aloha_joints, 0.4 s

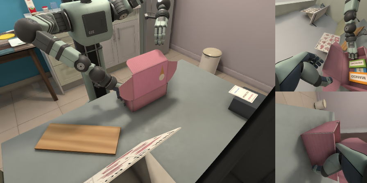R joints 108 32 43 93 7 -4 -122, 588 -104 846, 51 -4 -86, 4 100 -2, 23, tips 12 19 104, 19 54 105, 3 55 105, -11 54 102. L joints 138 47 49 109 18 -8 -64, 551 111 1077, 27 -26 -93, -63 68 -37, 47, tips 12 -10 105, 18 -69 105, 3 -69 105, -11 -70 102. Torso joints 689. Base. Camera 1056 -390 1379, -61 45 -65, 61 79 -3
[2.402, 0.827, 0.855, 1.900, 0.318, -0.147, -1.121, 0.58, 0.012, -0.010, 0.105, 0.018, -0.069, 0.105, 0.003, -0.069, 0.105, -0.011, -0.070, 0.102, 1.886, 0.562, 0.752, 1.629, 0.117, -0.077, -2.128, 0.28, 0.012, 0.019, 0.104, 0.019, 0.054, 0.105, 0.003, 0.055, 0.105, -0.011, 0.054, 0.102, 0.689, 0.000, 0.000, 0.000]

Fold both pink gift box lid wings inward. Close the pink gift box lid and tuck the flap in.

[2.398, 0.782, 0.772, 1.761, 0.239, -0.409, -1.555, 0.61, 0.012, -0.009, 0.105, 0.018, -0.070, 0.105, 0.003, -0.070, 0.105, -0.011, -0.070, 0.102, 2.020, 0.605, 0.780, 1.678, 0.196, -0.157, -2.105, 0.35, 0.012, 0.018, 0.104, 0.018, 0.061, 0.105, 0.003, 0.061, 0.105, -0.011, 0.061, 0.102, 0.689, 0.000, 0.000, 0.000]
